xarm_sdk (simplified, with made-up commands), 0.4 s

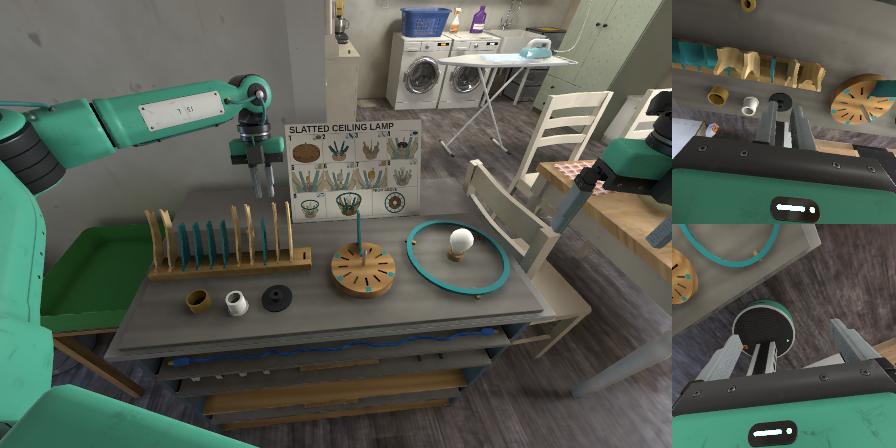R 498 -279 338, 0 0 -100, 0 -100 0, 110. L 613 314 220, -24 -10 -96, 33 -94 1, 17. Base. Head 14 42. Camera 136 21 604, 72 18 -67, 24 -97 0
right.set_servo_cartesian([498.2, -278.7, 338.3, -180.0, 0.1, 0.0])
right.set_gripper_position(850)
left.set_servo_cartesian([613.3, 314.1, 219.8, 179.3, 15.2, 19.2])
left.set_gripper_position(134)
base.move(0.0, 0.0, 0.0)
head.move(14.1, 42.2)

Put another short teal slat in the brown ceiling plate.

right.set_servo_cartesian([498.9, -279.0, 337.9, -179.9, 0.2, 0.0])
left.set_servo_cartesian([604.6, 338.2, 146.4, 179.4, 15.3, 19.3])
base.move(0.1, -0.1, 0.0)
